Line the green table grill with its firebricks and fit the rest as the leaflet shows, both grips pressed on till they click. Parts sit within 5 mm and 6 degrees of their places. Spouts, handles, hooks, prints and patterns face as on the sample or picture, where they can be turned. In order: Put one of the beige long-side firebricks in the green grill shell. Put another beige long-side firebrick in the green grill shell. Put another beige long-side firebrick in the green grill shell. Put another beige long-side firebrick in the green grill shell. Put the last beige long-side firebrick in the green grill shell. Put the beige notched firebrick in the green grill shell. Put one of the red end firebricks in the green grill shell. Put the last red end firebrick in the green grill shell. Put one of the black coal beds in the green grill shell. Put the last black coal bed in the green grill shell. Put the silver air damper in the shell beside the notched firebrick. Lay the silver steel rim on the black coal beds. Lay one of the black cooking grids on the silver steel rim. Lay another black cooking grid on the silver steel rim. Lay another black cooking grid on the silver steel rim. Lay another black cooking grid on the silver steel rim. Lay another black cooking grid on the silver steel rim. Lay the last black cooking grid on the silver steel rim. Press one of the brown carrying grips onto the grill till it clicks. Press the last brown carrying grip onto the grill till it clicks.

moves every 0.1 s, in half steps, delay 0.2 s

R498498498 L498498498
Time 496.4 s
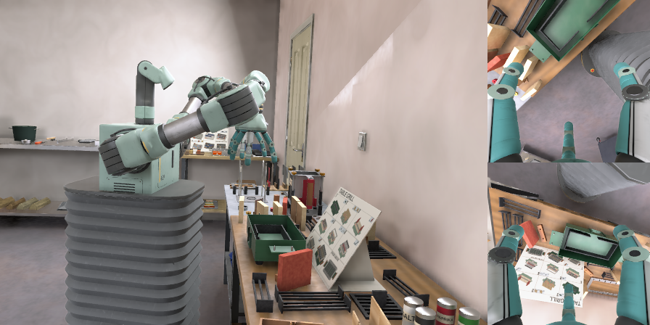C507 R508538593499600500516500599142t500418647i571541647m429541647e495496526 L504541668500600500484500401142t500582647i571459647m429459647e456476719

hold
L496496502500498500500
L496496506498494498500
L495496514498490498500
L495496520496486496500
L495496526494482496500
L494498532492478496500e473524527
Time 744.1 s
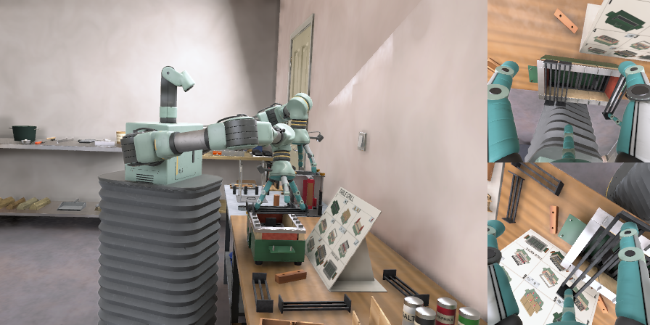C507 R535577595503595470494531595142t500400634i579545644m420546643e497515552 L553551653500600500566500425142t500587643i576456643m424456644e534504720

Ri521504475m478504474
Ri521504475m478504474
Ri521504475m478504474
R496504500i521504475m478504474
R494514500i521503475m478504474
R492526500500500502500i521503475m478504474
R492534500i521503475m478504474
R494540500i521503475m478504474
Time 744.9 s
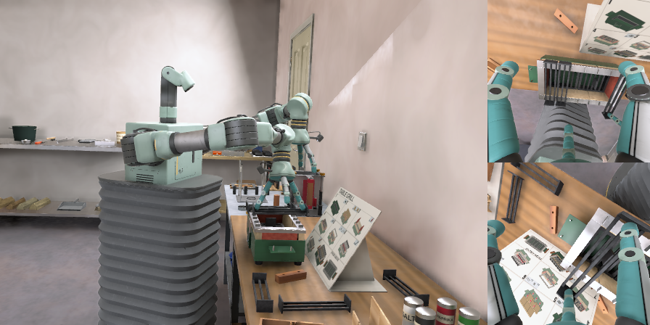C507 R535578595503595470494531595142t500400634i579546644m420546643e498516552 L553551653500600500566500425142t500587643i576456643m424456644e534504720

R496540500i521503475m478504474
R498536500i521503474m478504474
R496532500i521503474m478504474
R498522500i521503474m478504474
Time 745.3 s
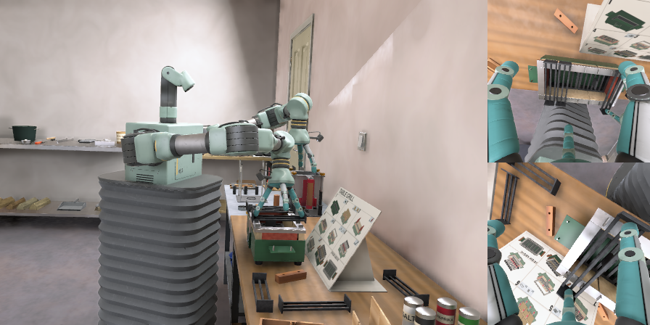C507 R535584595502595469494531595142t500400634i579546644m420546643e498520552 L553551653500600500566500425142t500587643i576456643m424456644e534504720

R498512502i521503475m478504474
R500504504i521503474m478504474
Ri521503475m478504474
Ri521503475m478505474
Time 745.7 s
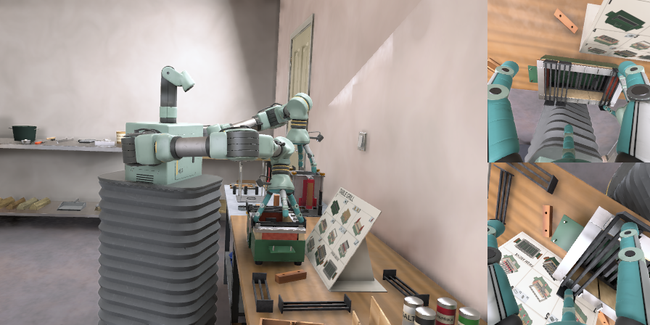C507 R535588595502595469494531595142t500400634i579546644m420546643e499523553 L553551653500600500566500425142t500587643i576456643m424456644e534504720

Ri521503475m478505474
Ri521503475m478505474
Ri521503475m478505474
Ri521503475m478505474
Rt500507505i503498495m498497496
R496498500t500512509i499498499m503497500
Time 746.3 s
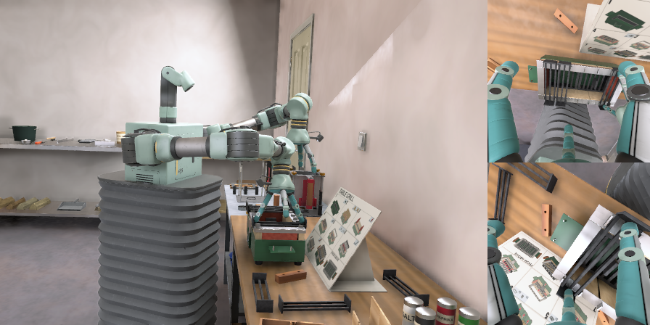C507 R535588595501595470494530595142t500400634i579546644m420546643e499523553 L553551653500600500566500425142t500587643i576456643m424456644e534504720

Rt500502501i496498500m505497501
R496492498t500501500i489496505m512495506
R496488498t500505502i480490508m520490508
R496488498t500503503i501501500m500501500
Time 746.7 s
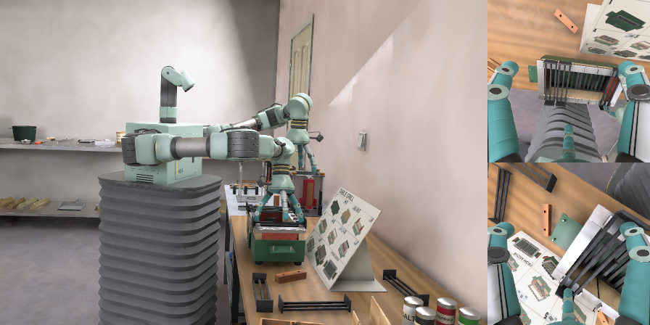C507 R535589596502595470494530595142t500407639i577543643m423543643e499524553 L553551653500600500566500425142t500587643i576456643m424456644e534504720

R496488498t500502502
R498488498t500502502
R498490498
hold
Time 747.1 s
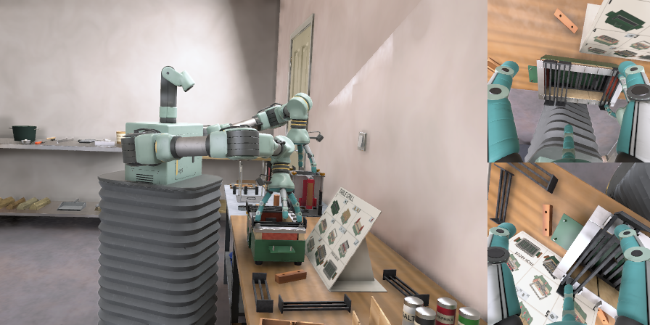C507 R535587596502595470494531595142t500410642i574542645m427542645e499523553 L553551653500600500566500425142t500587643i576456643m424456644e534504720

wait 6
R496498496
hold
hold
hold
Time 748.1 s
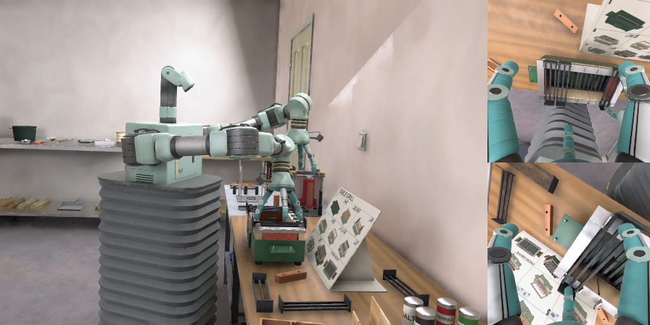C507 R535586596502595470494531595142t500412643i576543644m425543644e499522553 L553551653500600500566500425142t500587643i576456643m424456644e534504720

hold
R498476498 L503498520
R498456494500496500500 L512498541
R495444470502480500500 L524496573
R491450444504460504500 L531496593
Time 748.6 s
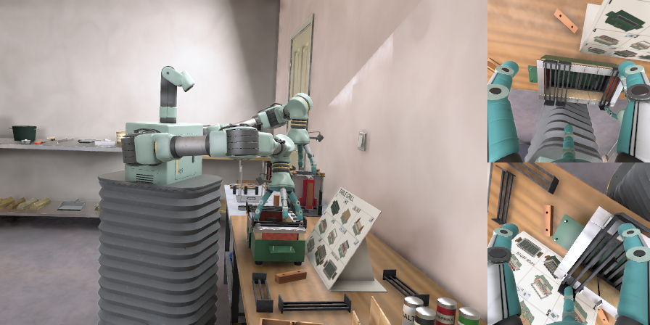C507 R535586595502595470494531595142t500412643i576543644m425543644e499522553 L553551654500600500566500425142t500587643i576456643m424456644e534504720

R488476415506442506500 L529496593
R485502399506430506500e441506397 L524498577
R484528389506424506500 L514496547
R486542385506422506500 L507498524
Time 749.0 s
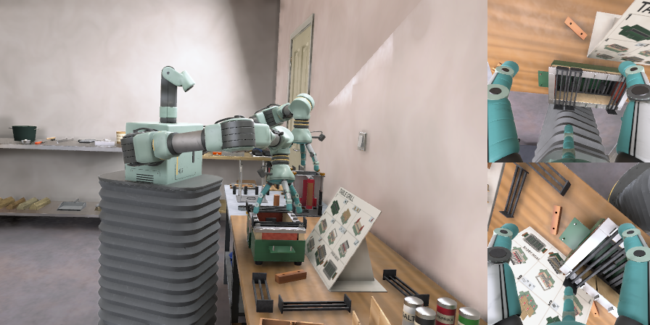C507 R535579591505596471482529594142t500412643i576543644m425543644e494516546 L557551664500600500566500425142t500587643i576456643m424456644e530505730

R486548385506420508500
R486552387506420508500
R484552387506420508500
R484552387506420506500
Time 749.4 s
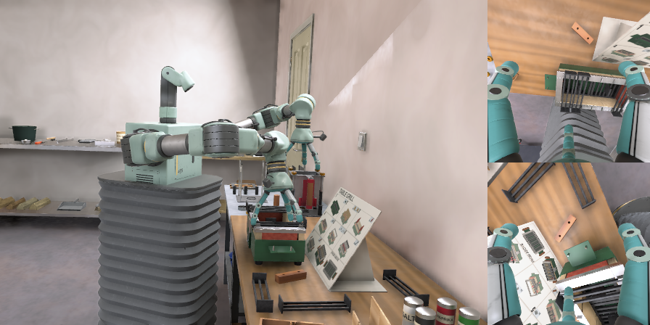C507 R533584572512597479442524577142t500412643i576543644m425543644e483520528 L560551672500600500566500425142t500587643i576456643m424456644e528506734

R484554387506420506500
R486552387506420506500
R488552388506422506500
R489548394504426506500
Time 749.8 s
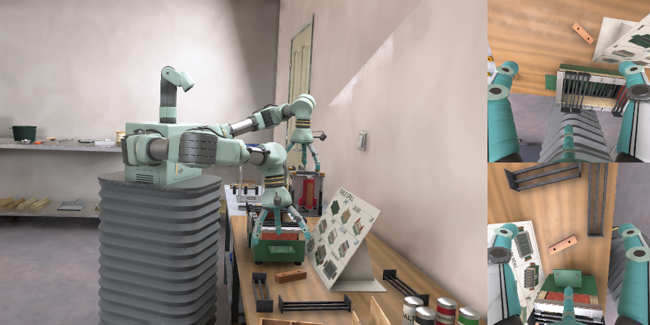C507 R531593555515598489414519547142t500412643i576543644m425543644e470525515 L560551672500600500566500425142t500587643i576456643m424456644e528506734

R490540412504438504500
R491530432502452504500
R494518458502470502500
hold
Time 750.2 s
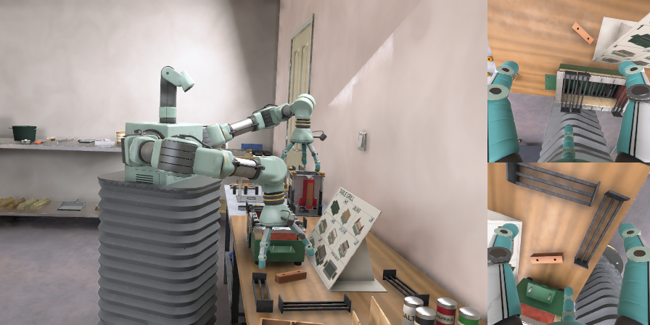C507 R530601538515599498402515510142t500412643i576543644m425543644e459529508 L560551672500600500566500425142t500587643i576456643m424456644e528506734

hold
hold
hold
hold
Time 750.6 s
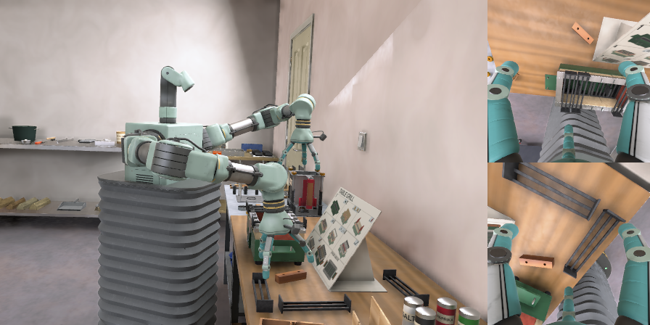C507 R529603533514599501401514497142t500412643i576543644m425543644e457531506 L560551672500600500566500425142t500587643i576456643m424456644e528506734

hold
hold
R498496504
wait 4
R498516498
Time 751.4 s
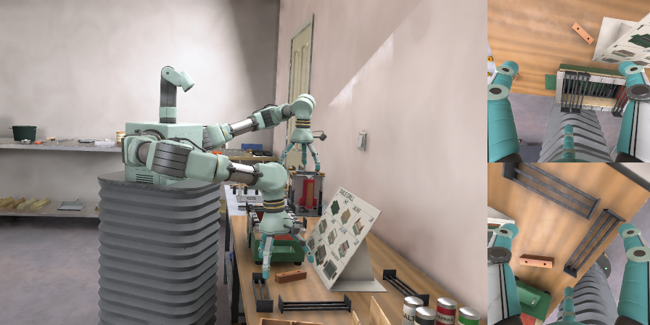C507 R529603534514599501401514497142t500412643i576543644m425543644e457530507 L560551672500600500566500425142t500587643i576456643m424456644e528506734

R500534496500498500500
R500556496
R500564496
R500564498
R498560498
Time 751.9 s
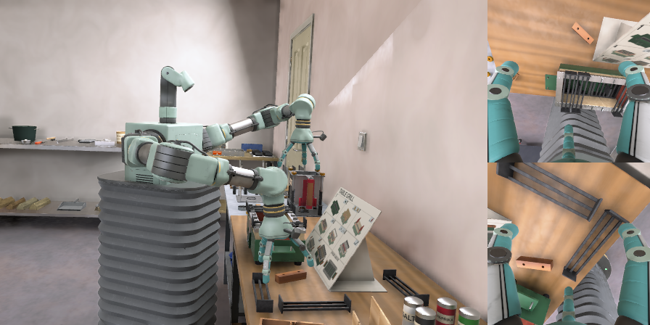C507 R529608533514599501401514497142t500412643i576543644m425543644e457533507 L560551672500600500566500425142t500587643i576456643m424456644e528506734

R498550500
R496540500
R496526500
Rt500497499i503502498m497502498
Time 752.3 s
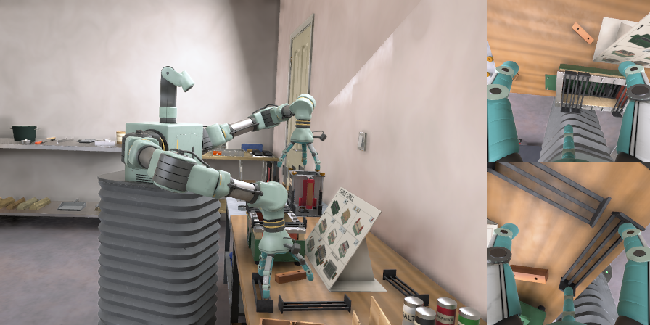C507 R530617533514599501401514496142t500412643i576543644m425543644e458538507 L560551672500600500566500425142t500587643i576456643m424456644e528506734

R498504500t500489493i510506492m490506492
Rt500488492i510506491m489507491
hold
Ri508504494m493503495
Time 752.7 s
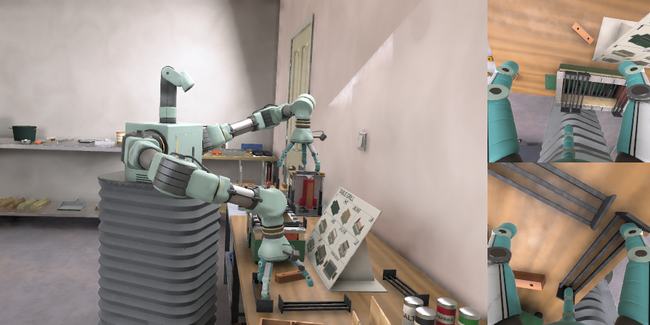C507 R529621533514599501401514496142t500408641i579545642m422545642e458541508 L560551672500600500566500425142t500587643i576456643m424456644e528506734

Ri509504493m492502494
Ri510504493m491502494
Ri511503492m490503493
Ri512503492m488503493
Ri513503491m487503491
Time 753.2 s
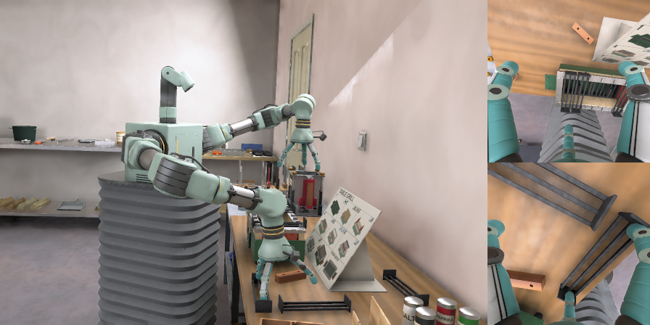C507 R529621533514599501401514496142t500399635i581549638m420549638e458541508 L560551672500600500566500425142t500587643i576456643m424456644e528506734

Ri515503491m486503491
Ri516503490m485504490
R500494500i517503489m484504489
R502496500i518503488m483504488
Rm481504488
R502496502i519504487m480504487
R500494502i520504486m479504486
R498484502i522504485m479504485
R498472502i523504483m478504483
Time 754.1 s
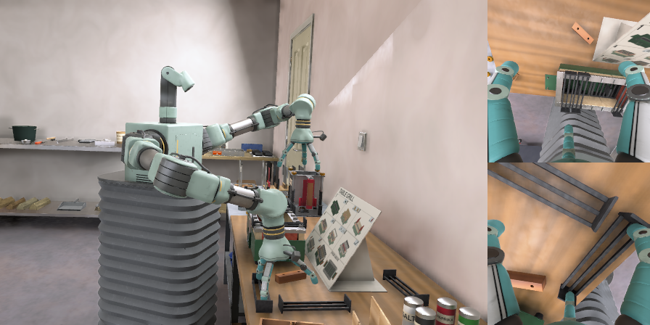C507 R530621533514599501401514496142t500399635i581549638m419549638e459541508 L560551672500600500566500425142t500587643i576456643m424456644e528506734

R498462500m477505482
R498458500i524505482m475505481
R498466500i525505481m474505481
Ri526506480m473506480
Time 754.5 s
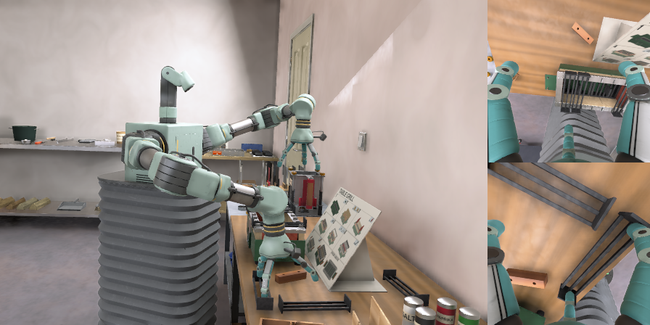C507 R530619533514599501401514496142t500399635i581549638m420549638e459539508 L560551672500600500566500425142t500587643i576456643m424456644e528506734

Ri527506477m473505477
Ri529506473m471506473
Ri530506471m471506471
R496496502i531507468m469507468
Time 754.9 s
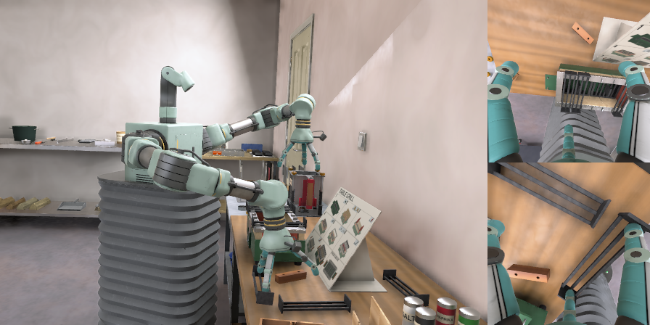C507 R530615533514599501401514496142t500399635i580549642m420549642e458537507 L560551672500600500566500425142t500587643i576456643m424456644e528506734

Ri529505470m471505470
Ri527503472m473503472
R498486500i525501474m475501474
R498464500i523500475m477500475
R498430500i522500475m478500475
R498392502i523501474m479500475
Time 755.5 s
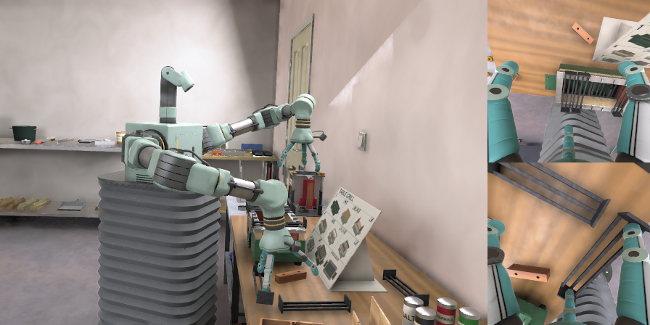C507 R530615533514599501401514496142t500400635i580547643m420548643e458537507 L560551672500600500566500425142t500587643i576456643m424456644e528506734

R498362508498496500500i524502474m478501475
R497344520498490500500i524503474m478502475
R498350548500478502500i523504473m478503474
R498376586500460502500i523504473m478503474
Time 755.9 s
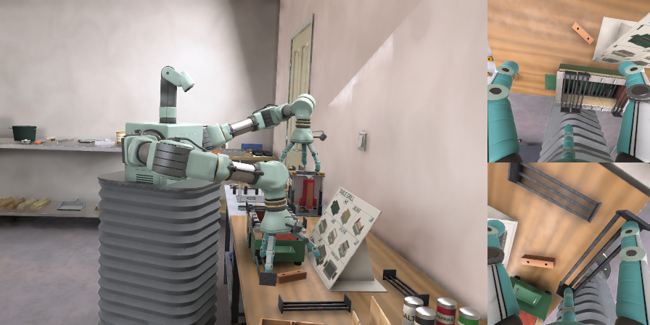C507 R530599533515599501401515495142t500400635i580545643m421544644e457530507 L560551672500600500566500425142t500587643i576456643m424456644e528506734

R500406622500444502500i523504473m478503474
R501432646500432502500i523505473m478503474e562452547
R502448658500426502500i523505474m478503474e573458556
R500456662500424502500i523505473m478504474
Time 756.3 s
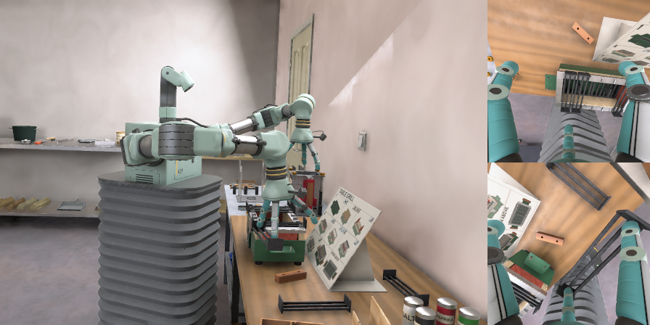C507 R531581546514599504404514475142t500400635i581545643m421544644e459519509 L560551672500600500566500425142t500587643i576456643m424456644e528506734

R500460664500422500500i522505473m478504474
R500460664500422500500i522505473m478504474
R500460664500422500500i522505474m478504475
R500462664500424502500i522505474m478504475
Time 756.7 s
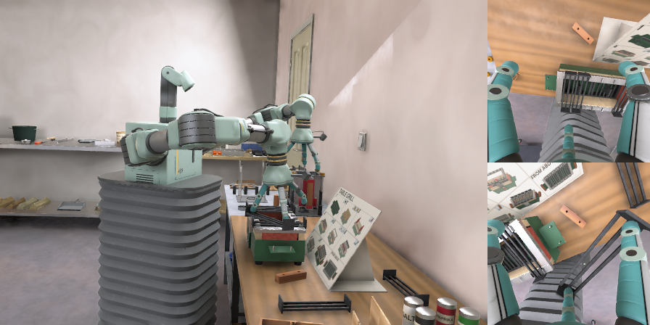C507 R531574571511599508422514439142t500400635i580545643m421544644e470513518 L560551672500600500566500425142t500587643i576456643m424456644e528506734

R500462664500424502500i522506474m478504475
R500460666500424500500i522506474m478504475
R500462666500422500500i522506474m479504475
R500466666500422500500i522505474m479504475
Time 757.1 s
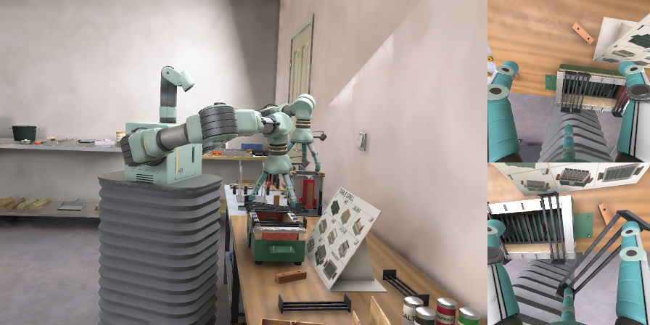C507 R532570593507599512449513415142t500400635i580545643m421544644e483508532 L560551672500600500566500425142t500587643i576456643m424456644e528506734

R500492652500428500500i522505474m479504474
R498536624500440500500i522505474m479504474
R498570588500458500500i522505474m479504475 L496496498
R498582548502476500500i522505474m479504475
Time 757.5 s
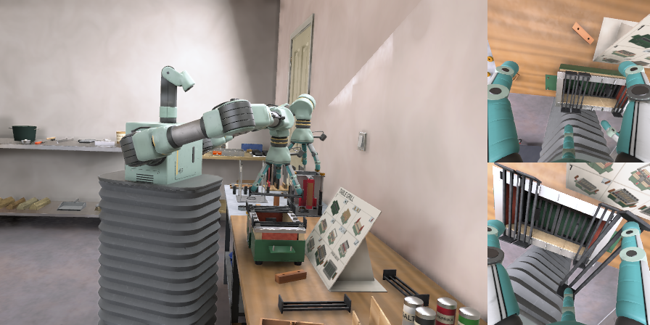C507 R532565622501599513492513401142t500400635i580546643m421545644e494504552 L560551673500600500566500425142t500587643i576456643m424456644e528506734

R497568520i522505474m479504475
R496542504i522505474m479505475
Ri522505474m479505475
Ri522505474m479504475
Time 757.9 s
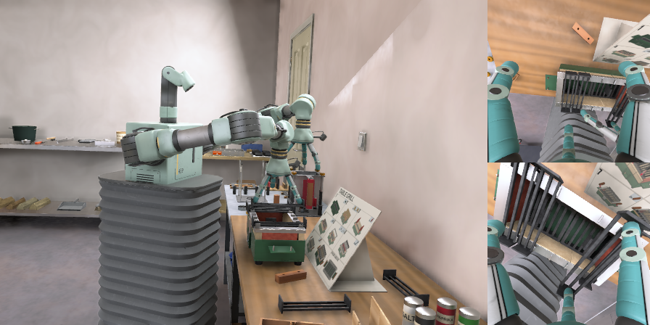C507 R533577630498599514506514401142t500400635i580546643m421545644e500511560 L560551672500600500566500425142t500587643i576456643m424456644e528506734

Ri522505475m479504475
R498496500498500500500i522505475m479504475
R498496498i522505475m479504475
Ri522505475m479504475
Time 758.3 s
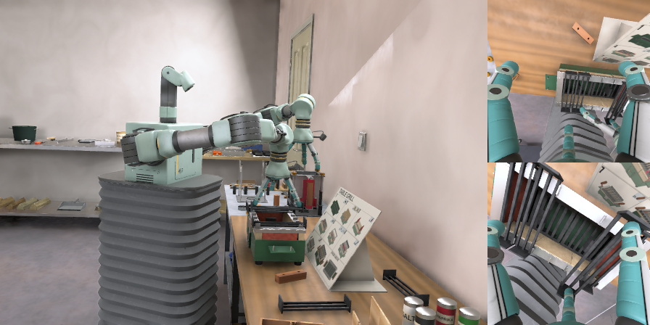C507 R532579631499599514506515401142t500400635i580546643m421546644e500513560 L560551672500600500566500425142t500587643i576456643m424456644e528506734

Ri522505475m479504475
Ri522505475m479504475
Ri522505475m479504475
Ri522505475m479504475
Ri522505475m479504475
Ri522504475m479504475
Ri522504475m479504475
Ri522504475m479504475
Ri522505475m479503475
R496500498i522505475m479503475
R498514498i522504475m479503475
R498528498498498500500i522504475m479504475
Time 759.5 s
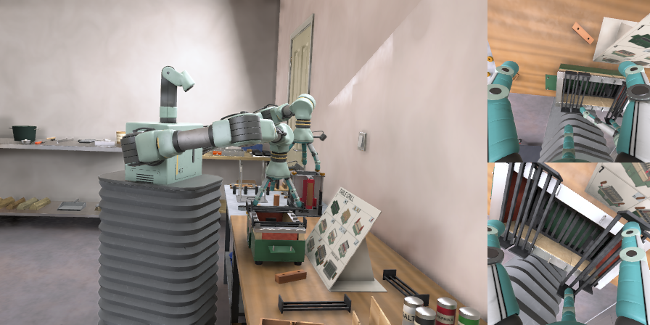C507 R532579631498599514506514401142t500400635i580547643m421546644e500513561 L560551672500600500566500425142t500587643i576456643m424456644e528506734

R498540498i522504475m479504475
R498542498i522504475m479503475
R498540498i522504475m479503475
R498534498i522504475m479503475
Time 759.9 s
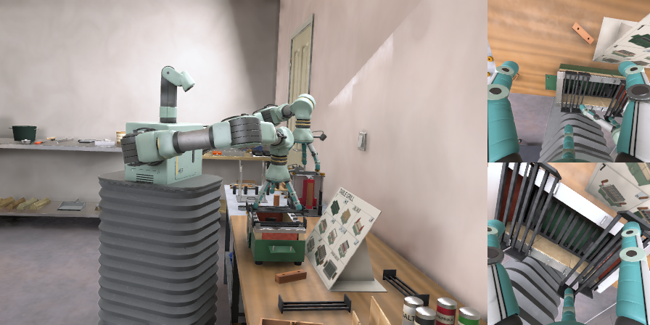C507 R533583630498599514507514401142t500400635i580546643m421546644e501515561 L560551672500600500566500425142t500587643i576456643m424456644e528506734

R498522494i522504475m479503475
R500510492i522504475m479503475
Ri522504474m479503475
Ri522504474m479503475
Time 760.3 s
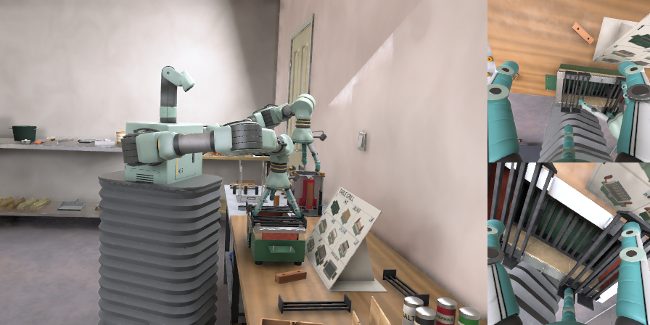C507 R533589630498599513507514401142t500400635i580547643m421546644e501519561 L560551672500600500566500425142t500587643i576456643m424456644e528506734

R498496498i522504474m479503475
Ri522504474m479503475
Ri522504474m479503475
Ri522504474m479503475
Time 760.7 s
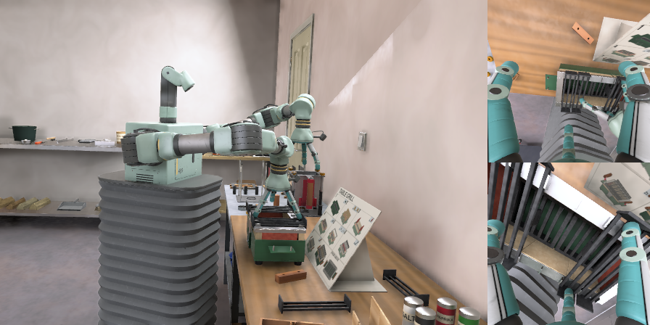C507 R533590630498599514507514401142t500400635i580547643m421546644e501520560 L560551672500600500566500425142t500587643i576456643m424456644e528506734

Rt500506504i510498489m488500488
R498494498t500509506i499497499m500498498
R498492498i497498500m503499499
R496490498t500506504i496500502m504500502
R496490500t500505503i496500502
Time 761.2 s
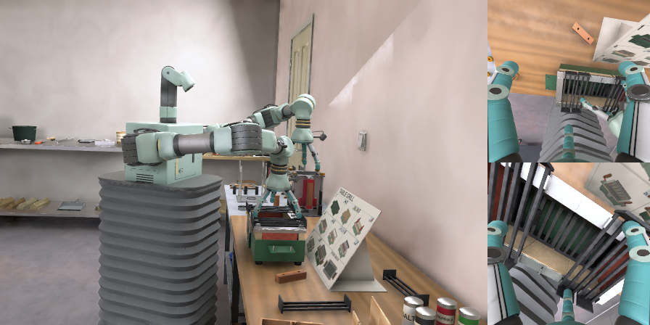C507 R533590630498599514507514401142t500404638i580543641m420544641e501520560 L560551672500600500566500425142t500587643i576456643m424456644e528506734

R496490500i495498502m504499502
R496488500t500501500i500501500m500501500
R498488498t500503501i495498502m505497502
R498488498t500500501i502501499m499500500
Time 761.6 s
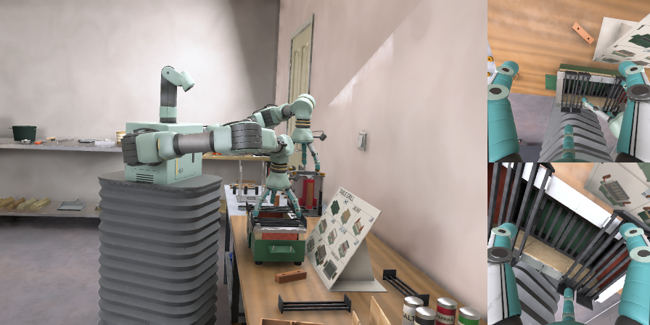C507 R533589630498599513507513401142t500411643i576543643m424544643e501519560 L560551672500600500566500425142t500587643i576456643m424456644e528506734

Rt500503501i497498502m504498502
Rt500499500i503501499m498502499
Ri501501500m499501500
hold
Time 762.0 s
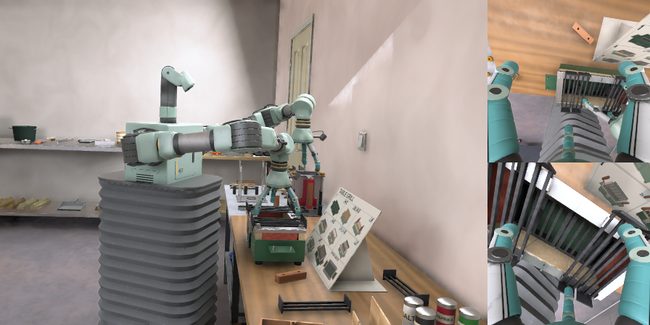C507 R533587630498599513507513401142t500413644i575543643m425543644e501518560 L560551672500600500566500425142t500587643i576456643m424456644e528506734

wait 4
R496498498
R496498496
hold
hold
hold
R496474498 L478496507
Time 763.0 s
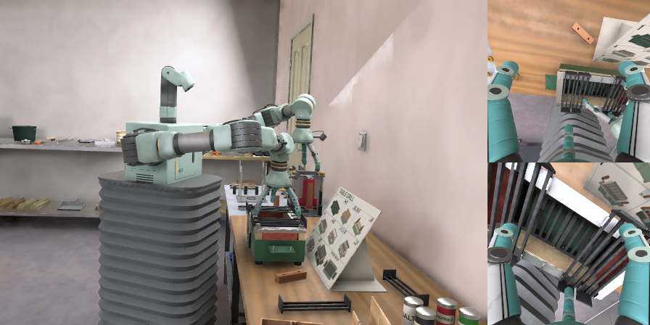C507 R533587629498599513507513401142t500412643i576544643m424544644e501518560 L560551672500600500566500425142t500587643i576456643m424456644e528506734

R498452492 L457496514
R502434464 L425496526
R509436429 L405496533
R515464389500498498500 L405496533
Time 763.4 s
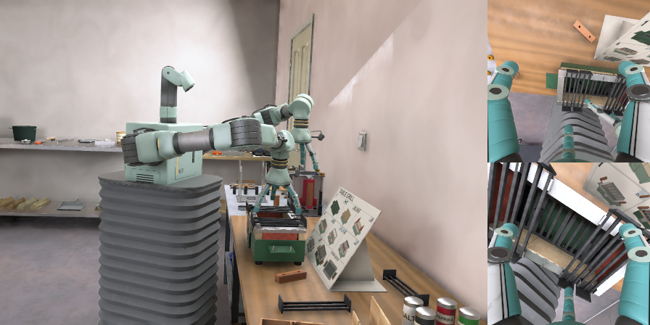C507 R533584629498599513507513401142t500412643i576544643m424544644e501516560 L557551674500600500566500425142t500587643i576456643m424456644e527506735

R521498361 L419496526500500500500
R524526343 L447498517
R526540337500498500500
R526544337
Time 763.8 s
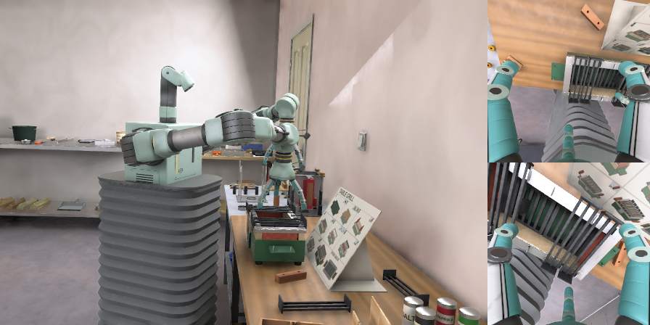C507 R536579613499599513508513401142t500412643i576544643m424544644e496512550 L543551679501600500566500425142t500587643i576456643m424456644e523507743

R524546337500498500500
R524546339
R522546337500498500500
R524544337
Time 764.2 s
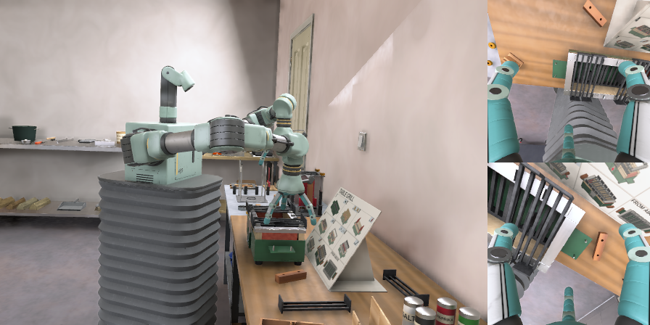C507 R540586587498599514509514401142t500412643i576544643m424544644e488516536 L541551679500600500566500425142t500587643i576456643m424456644e521508745

R524546337500498498500
R524546337
R524546337500498498500
R524544341
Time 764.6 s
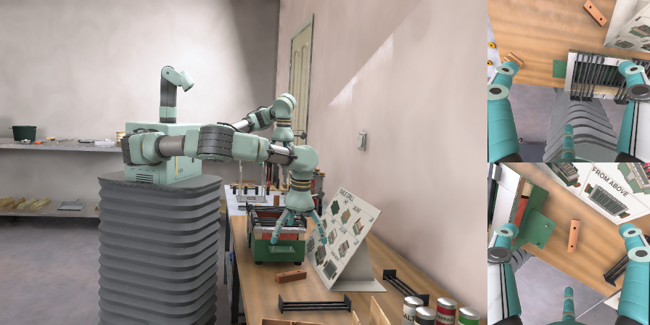C507 R545593563498599514510514402142t500412643i576544643m424544644e482521527 L541551679500600500566500425142t500587643i576456643m424456644e521508745

R523542349
R518534373498498500500
R513526401
R505516440
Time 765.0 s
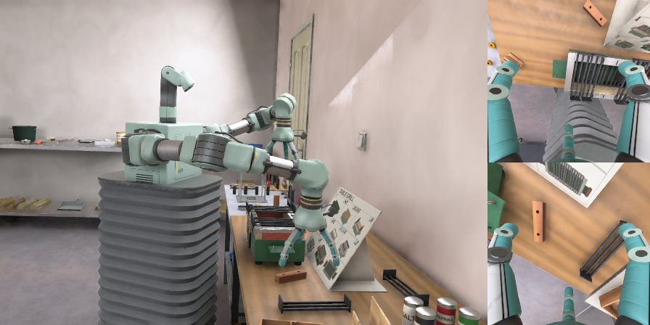C507 R549601538498599515510515402142t500412643i576544643m424544644e480527524 L541551679500600500566500425142t500587643i576456643m424456644e521508745

hold
hold
R498498498500500498500
hold
